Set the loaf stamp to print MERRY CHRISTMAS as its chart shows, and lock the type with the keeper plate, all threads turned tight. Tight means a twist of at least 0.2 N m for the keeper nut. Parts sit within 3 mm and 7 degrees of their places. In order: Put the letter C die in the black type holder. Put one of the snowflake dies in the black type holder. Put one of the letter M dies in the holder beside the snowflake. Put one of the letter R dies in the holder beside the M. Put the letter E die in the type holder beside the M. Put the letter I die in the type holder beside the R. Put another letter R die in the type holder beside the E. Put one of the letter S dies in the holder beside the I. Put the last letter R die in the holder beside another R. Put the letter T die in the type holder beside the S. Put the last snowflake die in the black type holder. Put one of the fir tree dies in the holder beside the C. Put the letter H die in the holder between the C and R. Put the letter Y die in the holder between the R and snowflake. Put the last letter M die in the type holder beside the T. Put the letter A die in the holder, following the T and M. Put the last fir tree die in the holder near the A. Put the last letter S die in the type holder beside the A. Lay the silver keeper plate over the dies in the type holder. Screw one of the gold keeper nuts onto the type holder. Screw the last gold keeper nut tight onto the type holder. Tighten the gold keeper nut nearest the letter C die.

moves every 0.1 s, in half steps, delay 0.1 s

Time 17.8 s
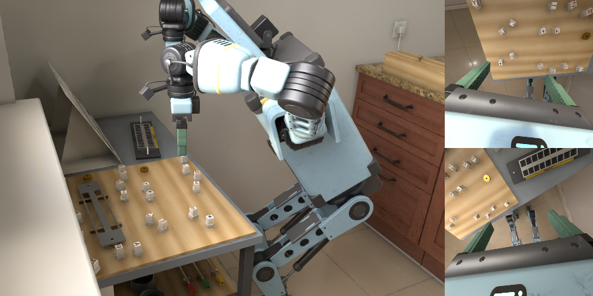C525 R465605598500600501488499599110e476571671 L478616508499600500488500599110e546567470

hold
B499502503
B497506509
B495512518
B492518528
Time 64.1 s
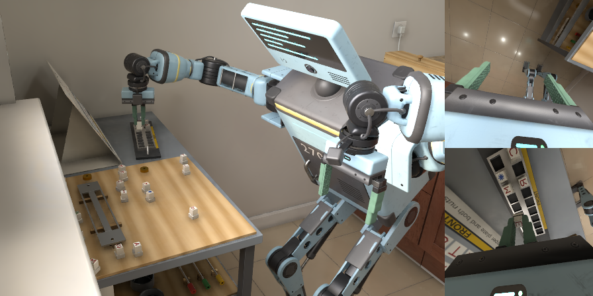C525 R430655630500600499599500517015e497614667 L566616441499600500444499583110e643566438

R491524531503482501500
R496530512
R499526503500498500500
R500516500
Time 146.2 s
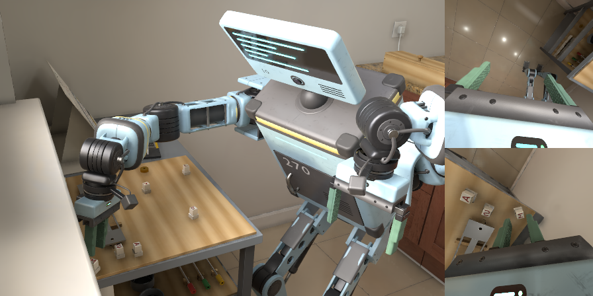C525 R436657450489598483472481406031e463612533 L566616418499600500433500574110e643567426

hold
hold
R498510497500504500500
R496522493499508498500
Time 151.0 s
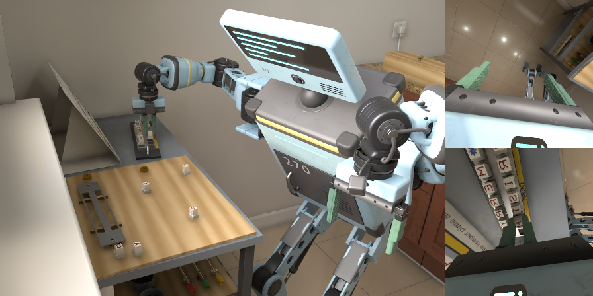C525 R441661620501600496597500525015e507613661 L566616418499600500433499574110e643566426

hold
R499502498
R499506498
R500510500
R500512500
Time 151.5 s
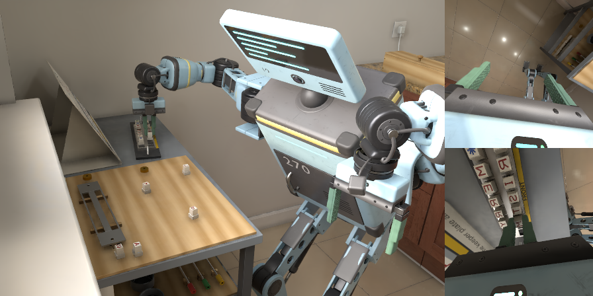C525 R441662620501600496597500525015e507613661 L566616418499600500433499574110e643566426

R500512500
R500514500
R500512500
R500508500
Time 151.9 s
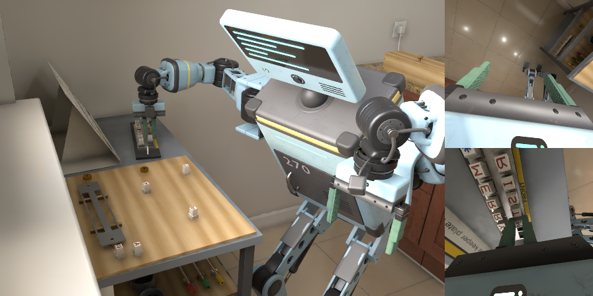C525 R441664619501600496597500525015e507613661 L566616418499600500433499574110e643566426

hold
hold
R500500500
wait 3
R500502500500500500510
R500502500500500500509
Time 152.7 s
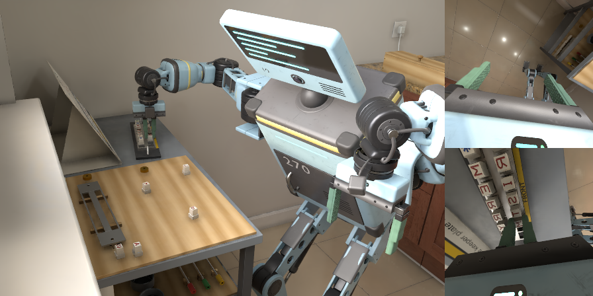C525 R441664619501600496597500525015e507613661 L566616418499600500433499574110e643566426

hold
hold
R500498500
R500492500
R500484500
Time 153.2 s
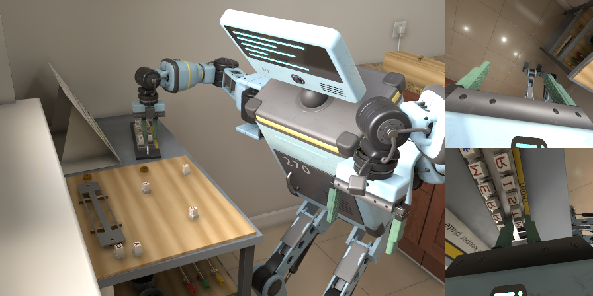C525 R441664619501600496597500525024e507613661 L566616418499600500433499574110e643566426

R501470494500502500500
R502458485500508500507
R505464459500522500500
R507482432500538500500e466502488
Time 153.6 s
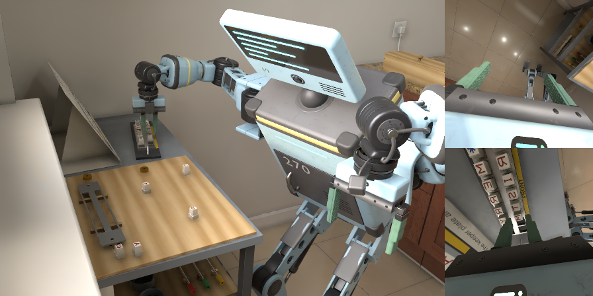C525 R442657617501600496598500520031e505612660 L566616418499600500433499574110e643566426

R507496410500550500500e453502482
R508500396500556500500e439502475
R511500389499560498500
R511500389499562498500
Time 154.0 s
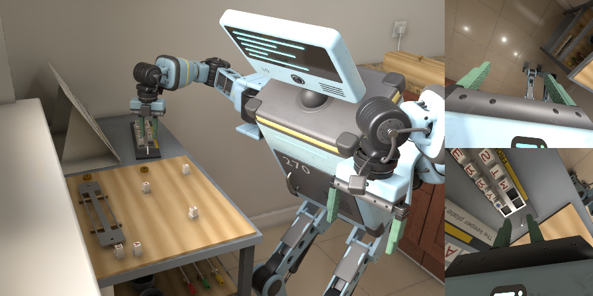C525 R444656597499600497598500482031e493612655 L566616418499600500433500574110e643566426

R511500389499562498500
R509500388500562500500
R509500388500562500500
R511500389499562498500
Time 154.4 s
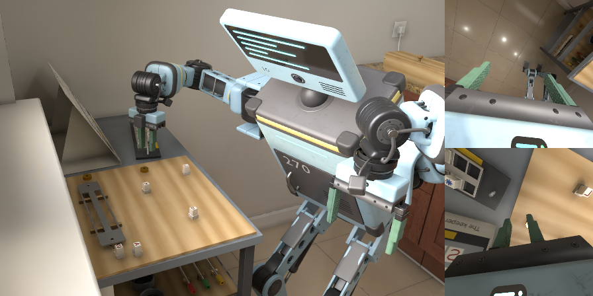C525 R446656572498600498580500440031e475613642 L566616418499600500433500574110e643566426

R512500391499562498500
R512500391499562498500
R511500389499562498500
R511500389499562498500e443500394
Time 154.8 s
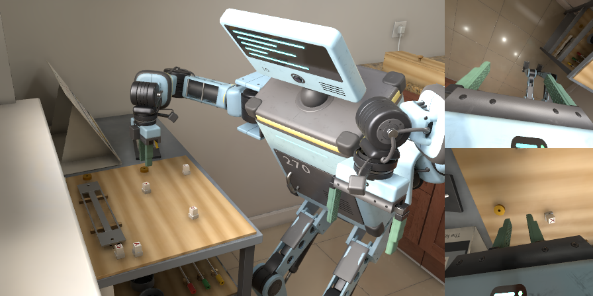C525 R449656548498600499545500410031e459616621 L566616418499600500433500574110e643566426

R512500388499562498500e451498389
R511498389500562500500e460500388
R511500389499562498500
R511500389499562498500
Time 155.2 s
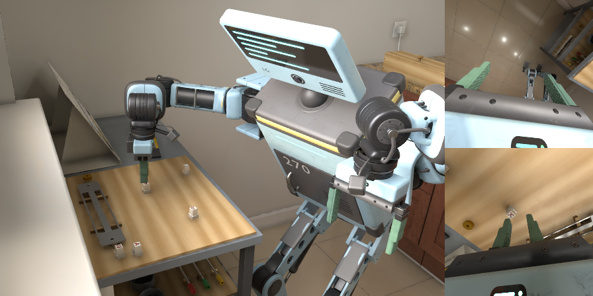C525 R451656524498600500499500400031e450616596 L566616418499600500433500574110e643566426

R512500391499562498500
R512498388499562498500
R512500388500560500500
R511500389498560501500
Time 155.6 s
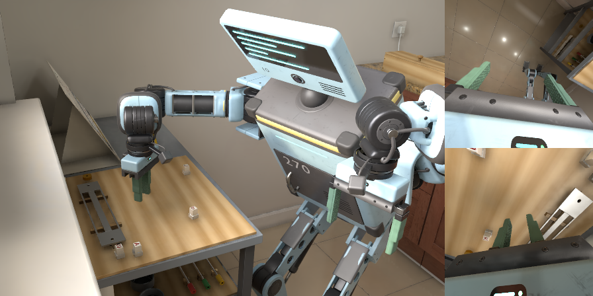C525 R454656499500600501454501411031e449616571 L566616418499600500433500574110e643566426

R511500389497562499500
R510500392497560499500e526488396
R509504402499554498500
R508504415497548499500
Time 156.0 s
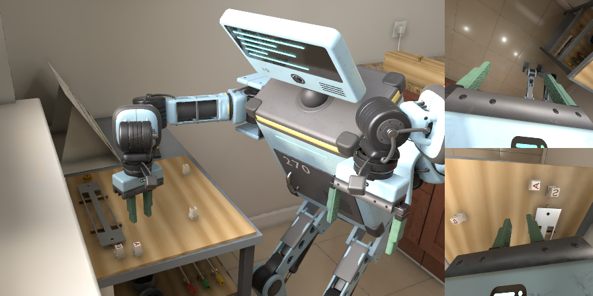C525 R457656476500600501420500440031e455614549 L566617418499600500433500574110e643566426

R505504445498532501500
R501504471498516501500
R498502489498506501500
hold
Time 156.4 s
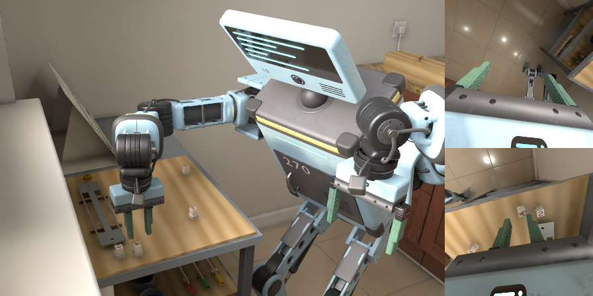C525 R458657465500600500409500458031e458614541 L566616418499600500433500574110e643566426

R500500500500500500500
hold
R500502500
R494510499500496500500
R491520496500494500500
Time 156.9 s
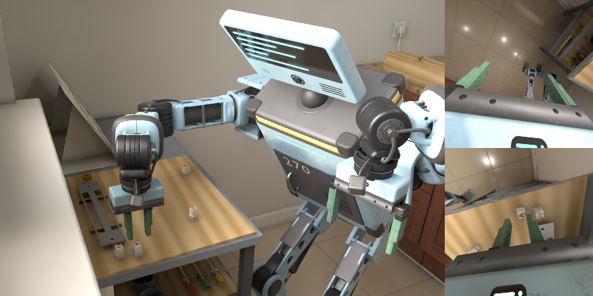C525 R457658465500600500410500457031e458614541 L566616418499600500433499574110e643566426

R493530497500496500500
R496534498500496500500
R499530498
R499520498500500500469
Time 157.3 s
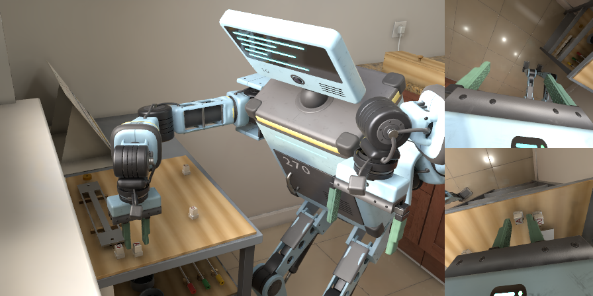C525 R456664464500600500411500454031e459617541 L566616418499600500433499574110e643566426

R500512500
hold
hold
R500498500
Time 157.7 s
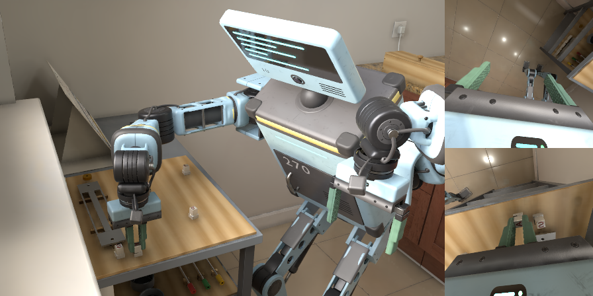C525 R456666464500600500411500455015e459618541 L566616418499600500433499574110e643566426

R500492500
R500480500
R499460506500496500500
R500446514500492500500
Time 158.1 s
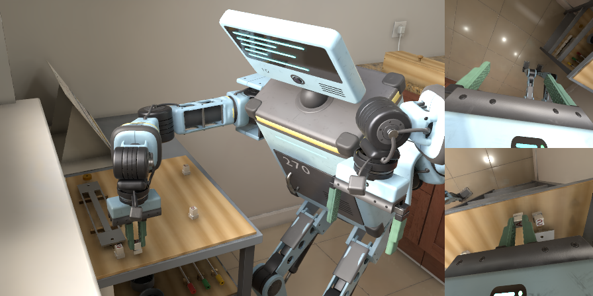C525 R456661464500600500411500454015e458616541 L566616418499600500433499574110e643566426

R497452537500480500500
R495472563500466500500
R492488588500452500500
R491496605500442500500
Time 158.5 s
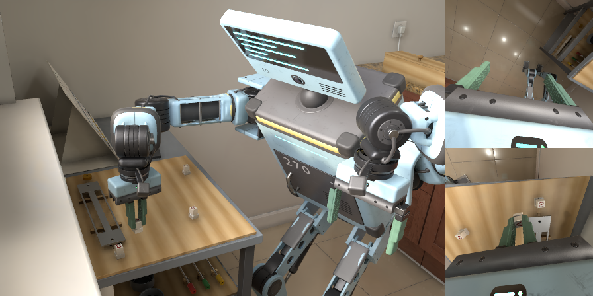C525 R455654477499600500425499434015e453613553 L566616418499600500433499574110e643566426

R491500612500438500500
R491502612502438499500
R491502612502436499500
R491500612502436499500e497500608
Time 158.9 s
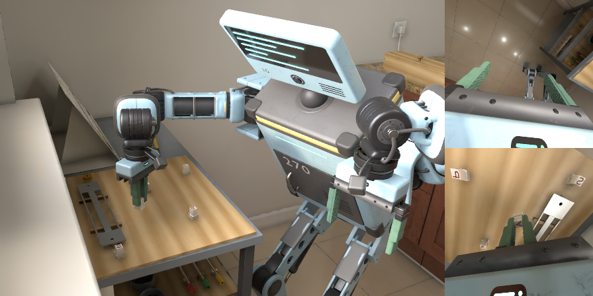C525 R453654501500600499464499407015e448615577 L566616418499600500433499574110e643566426

R492502614503436501500e505500613
R493502613501438502500e514500612
R491500612500438500500e523500611
R491500612502436499500e531498608
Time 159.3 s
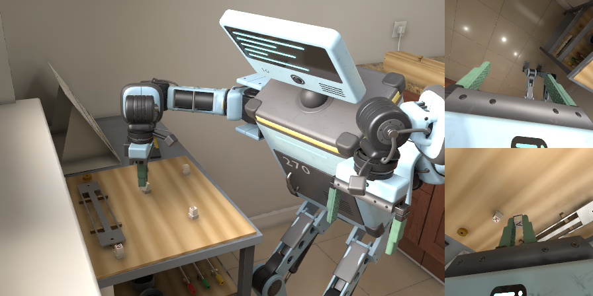C525 R451654526500600499511499401015e451615602 L566616418499600500433499574110e643566426

R491502612503436501500
R491500612501438502500
R491498612500438500500
R491500612502436499500
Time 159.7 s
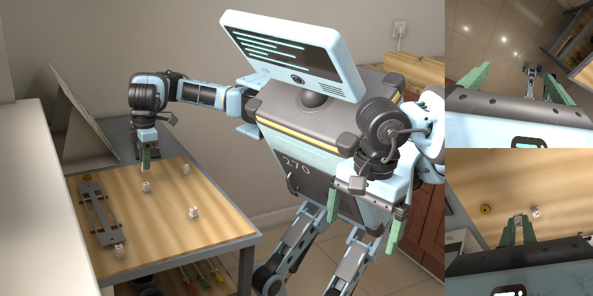C525 R449654551500600499555500416015e461615626 L566616418499600500433499574110e643566426

R491502612503436501500
R491500612501436502500
R491500612501436502500
R492500611502438499500
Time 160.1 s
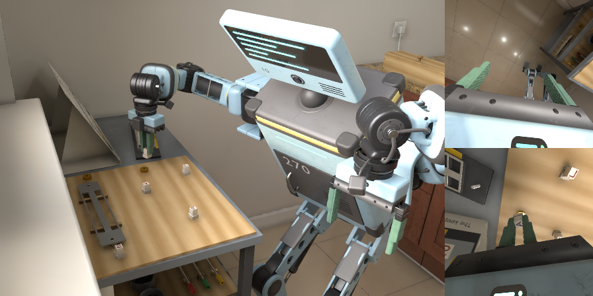C525 R446654575499600499587500451015e478612645 L566616418499600500433499574110e643566426

R491500612502436499500e581496557
R491500612503436501500e578502548
R491500610501438502500e575504540
R492502604501440502500
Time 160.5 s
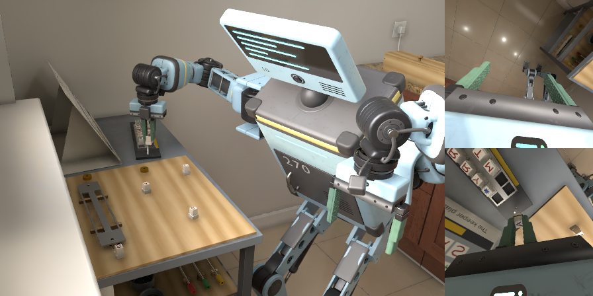C525 R444654600500600500600500496015e496612656 L566616418499600500433499574110e643566426

R492506585501450502500
R495514560502466499500
R497524533502480499500
R497530514
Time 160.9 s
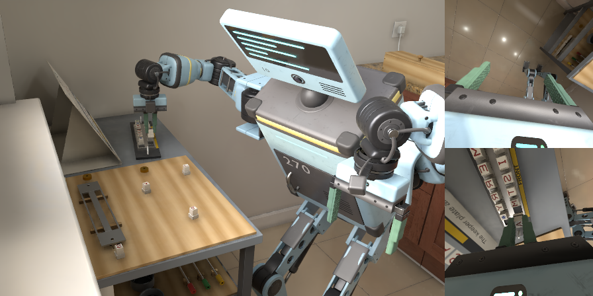C525 R443657614500600500597500524015e505612660 L566616418499600500433499574110e643566426

R499526503
R500516500
hold
hold
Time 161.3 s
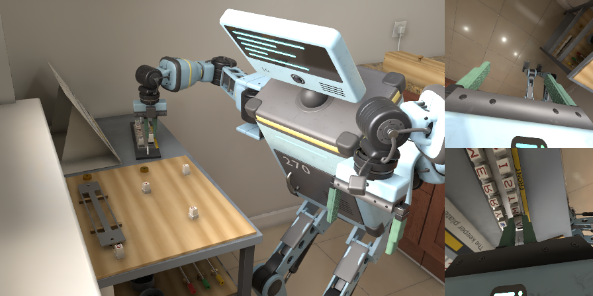C525 R443661614500600500597500524015e505611660 L566616418499600500433499574110e643566426

R499500498
hold
R500500500
hold
R500502500
R499506498
R499508498
R499510498e501510502
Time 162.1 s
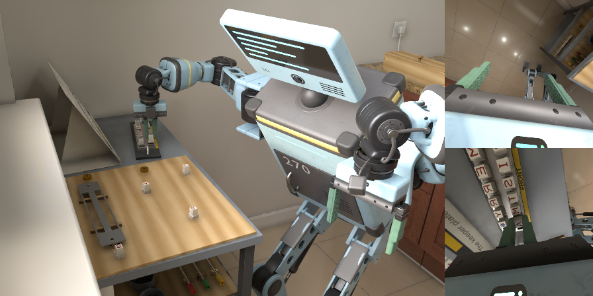C525 R443662614500600500597500524015e505611660 L566616418499600500433499574110e643566426

R500512500e500508500
R500512500
R500510500
R500506500
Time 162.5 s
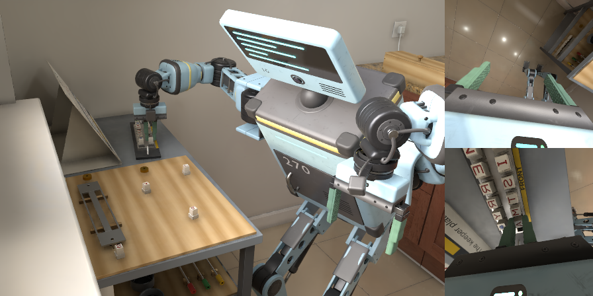C525 R443664614500600500597500524015e505612660 L566616418499600500433499574110e643566426

hold
hold
R500502500500500500510
R500502500500500500509
hold
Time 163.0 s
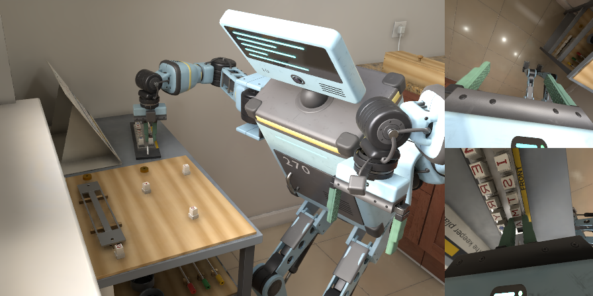C525 R443665614500600500597500524025e505612660 L566616418499600500433499574110e643566426

hold
R500496500
R501488502
R501474497
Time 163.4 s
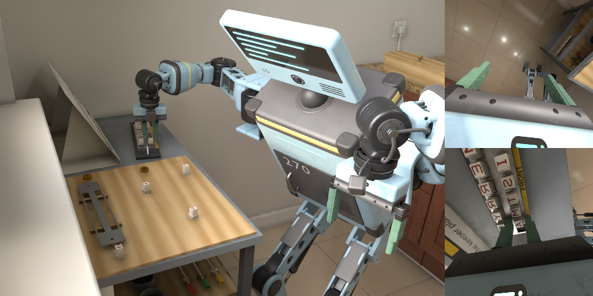C525 R443664614500600500597500524024e505612660 L566616418499600500433499574110e643566426

R497456488
R488456470498500501507
R477472441499498503500
R465488415499498503500e426510469
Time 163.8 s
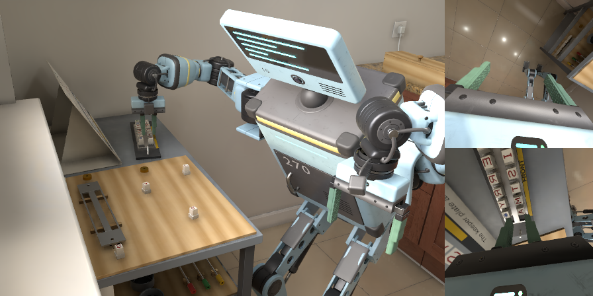C525 R440656607499600499597501525031e499611657 L566616418499600500433500574110e643566426

R455496396498498504500
R446498388497496507500
R441500388497496507500
R435500390497496507500
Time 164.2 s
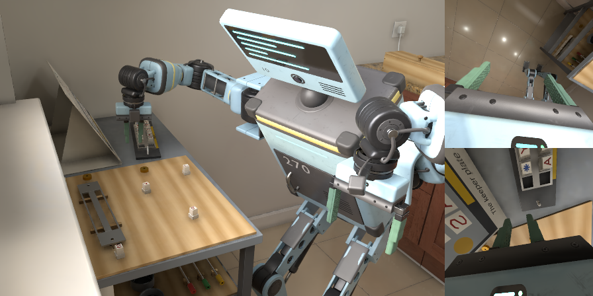C525 R429655583495600498596505527031e478613645 L566616418499600500433500574110e643566426

R428500394497498507500
R423500397497498507500
R419498402497496507500
R414498405497496507500e439502404
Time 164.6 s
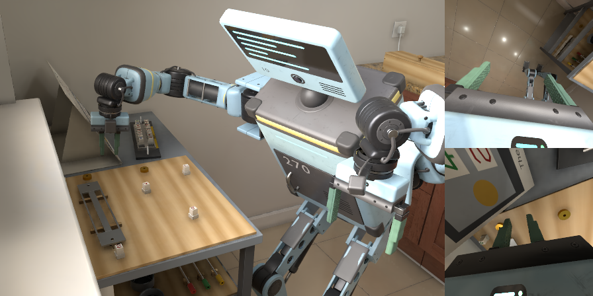C525 R413655560491600496595510529031e461615625 L566616418499600500433500574110e643566426

R410500410497496507500
R411500419497496507500
R418506431497498507500
R435508449497498507500
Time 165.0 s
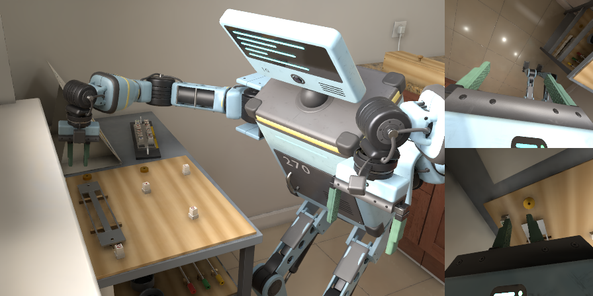C525 R395656542488599494594513531031e451615603 L566616418499600500433500574110e643566426

R460506473
R479502489
R492500498
hold
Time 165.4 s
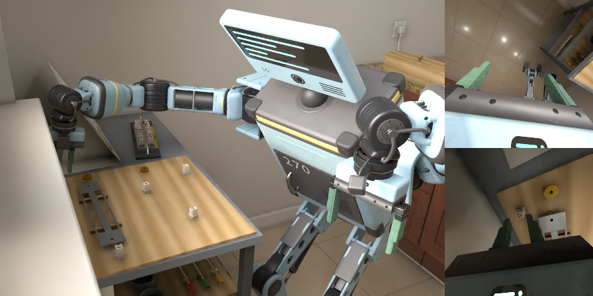C525 R389657538487599493594515532031e450616596 L566616418499600500433500574110e643566426

hold
hold
R500510504
R500522504
R499532503
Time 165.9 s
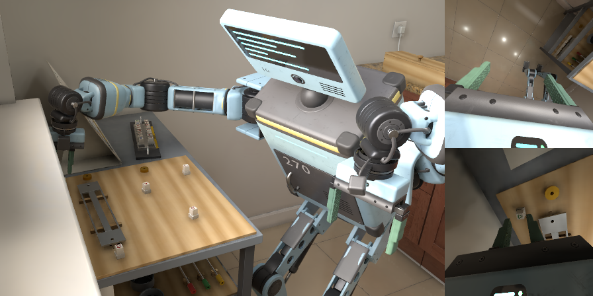C525 R389659539486599493594515532031e450616597 L566616418499600500433499574110e643566426

R498536501
R497530499
R497520499500500500469
R499510498
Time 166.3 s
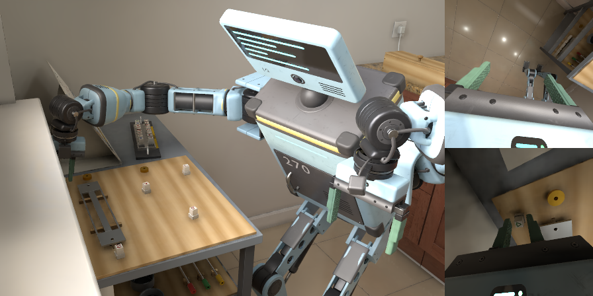C525 R389665539486599493594515532029e450619598 L566616418499600500433499574110e643566426

hold
hold
hold
R500490500
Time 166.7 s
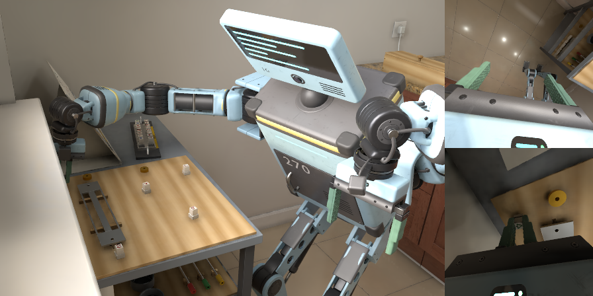C525 R389666539486599493594515532015e450619598 L566616418499600500433499574110e643566426

R500478500
R503458501500504500500
R509444504500510500500
R520452509500522500500
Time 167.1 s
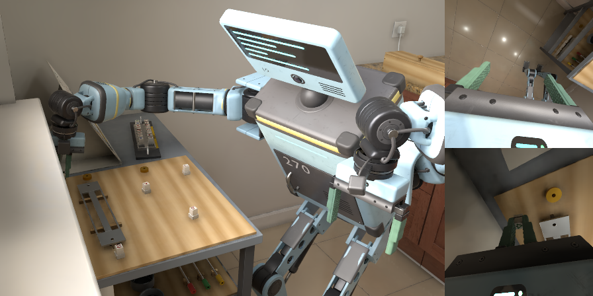C525 R390657539486599493595515528015e450616598 L566616418499600500433499574110e643566426

R533472515501536497500
R546490521501550497500e507490533
R554498525500560496500
R556500529500564496500
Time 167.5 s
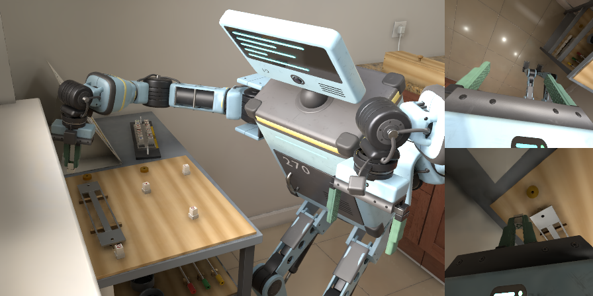C525 R399654543485599499599514494015e452614605 L566617418499600500433499574110e643567426

R554500530500564496500
R554502532500564496500
R553500535498564494500
R550500537497564495500
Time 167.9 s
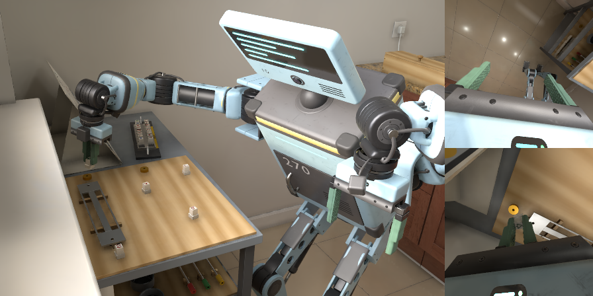C525 R410654550489599504585512448015e455615613 L566616418499600500433499574110e643567426

R548500538498564497500
R547500541498564497500
R546500542498564497500
R542502547496564498500
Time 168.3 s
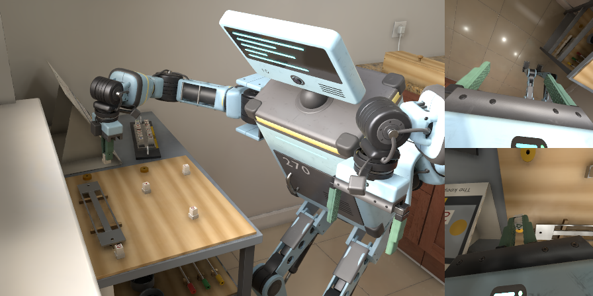C525 R421654559493600507551509414015e459615623 L566616418499600500433499574110e643567426

R538502549496564498500
R534500550496564498500
R532500551496564498500
R531500553497564499500
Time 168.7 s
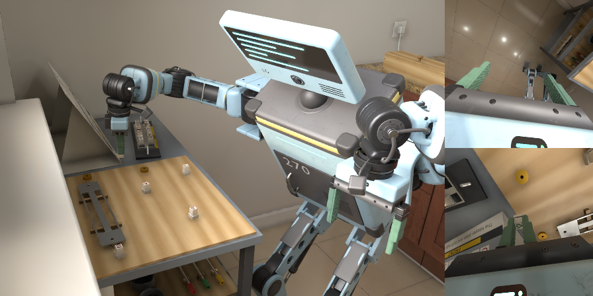C525 R428654570497600506505506400015e467615633 L566616418499600500433499574110e643567426

R528500556497564499500
R524500556497564499500
R517500558497566499500
R515500557496564500500
